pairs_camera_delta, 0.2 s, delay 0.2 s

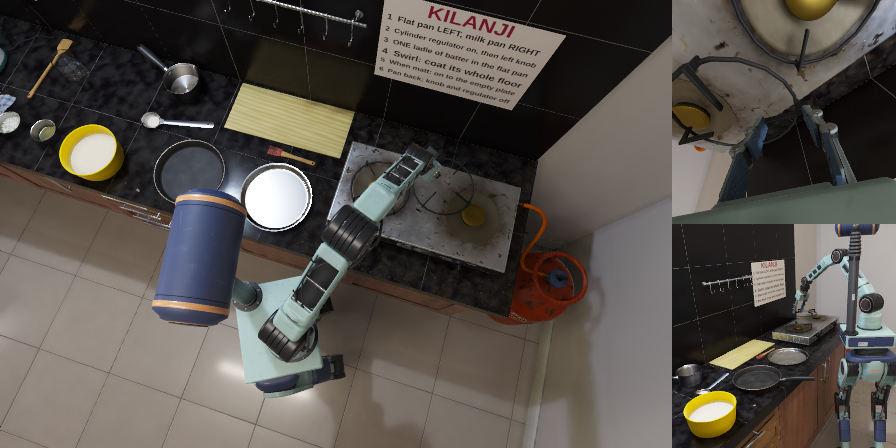R 299 -186 1340, 31 -6 95, -72 -67 19, 60. Base. Camera 2244, 0 -29 -96

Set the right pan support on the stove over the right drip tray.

position x=+102 y=+59 z=+7 rotation rx=+0.1 ry=+4.7 rz=+14.2 grip=-10 | base forward=+0 left=+0 turn_left=+0.0
